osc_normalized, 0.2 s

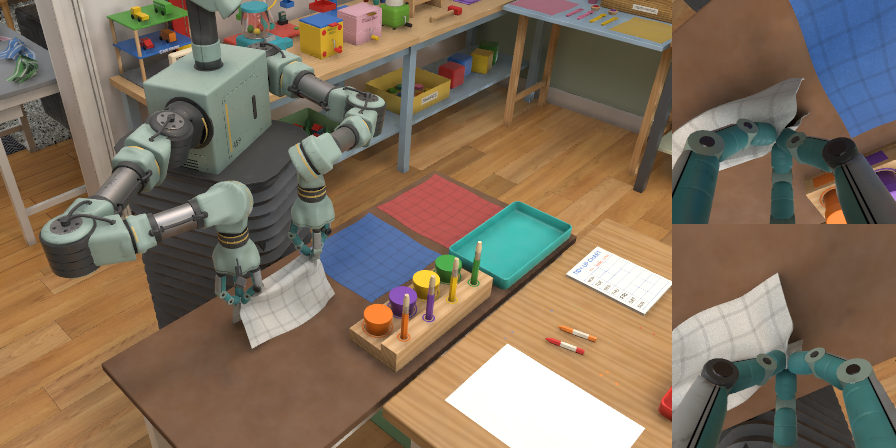R 284 -382 94, 0 0 -100, -99 -11 0, 2, tips 0 -6 145, 7 8 143, -8 7 142. L 370 -206 113, 0 0 -100, 40 92 0, 1, tips 0 1 145, 13 -8 143, -7 -6 143. Base. Camera 869 -1229 1009, -32 74 -59, 92 39 -1

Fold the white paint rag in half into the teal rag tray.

[-0.001, -0.004, 0.093, 0.000, 0.000, 0.000, 0.92, 0.000, 0.000, 0.000, -0.007, -0.006, -0.004, 0.000, 0.000, 0.000, -0.003, -0.004, 0.060, 0.000, 0.000, 0.000, 1.00, 0.000, 0.000, 0.000, 0.000, 0.000, 0.000, 0.000, 0.000, 0.000, 0.000, 0.000, 0.000]
